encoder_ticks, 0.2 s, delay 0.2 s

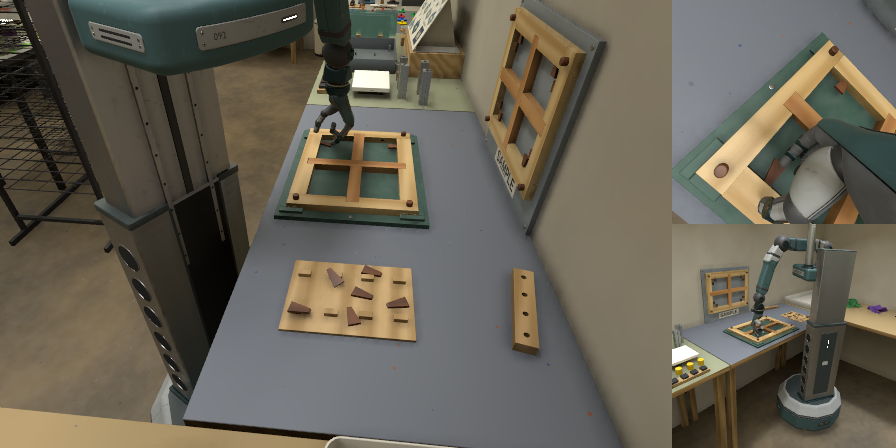R joints -99 80 82 18 69, -56 478 846, -52 -30 -80, 69 40 -60, 28, tips 15 17 124, 15 76 126, 7 44 74. Torso joints 900. Base. Camera 586 -389 1366, -45 65 -62, 82 58 1
918,2956,2981,2251,2838,28,15,17,124,15,76,126,7,44,74,900,0,0,2048

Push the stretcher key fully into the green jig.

900,2950,2996,2243,2855,16,15,17,124,16,70,125,7,44,74,900,0,0,2048
